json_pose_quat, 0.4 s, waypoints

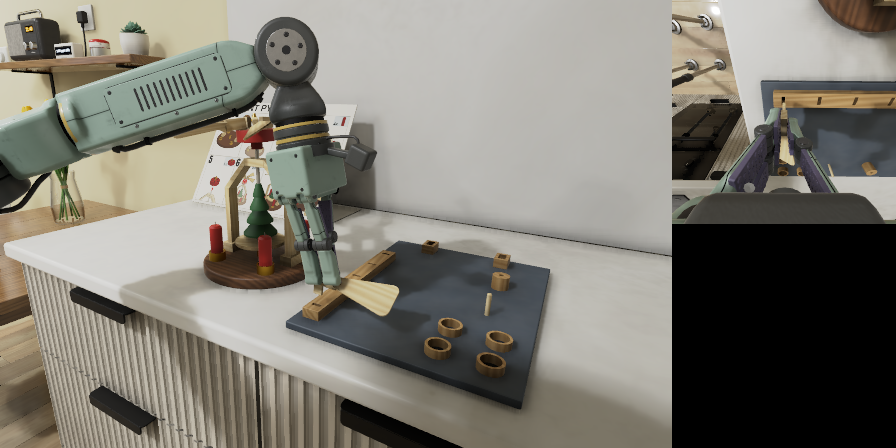R 688 -67 75, -1 -21 -98, 100 -5 0, 7. Base. Camera 284 -284 268, 86 43 -28, 46 -89 2
{"arm": {"position": [0.688, -0.067, 0.075], "rotation": [0.073, 0.722, 0.684, -0.078], "gripper": 0.007}, "base": [0.000, 0.000, 0.000]}

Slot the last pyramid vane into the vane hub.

{"arm": {"position": [0.782, -0.028, 0.196], "rotation": [0.105, 0.631, 0.765, -0.081], "gripper": 0.000}}
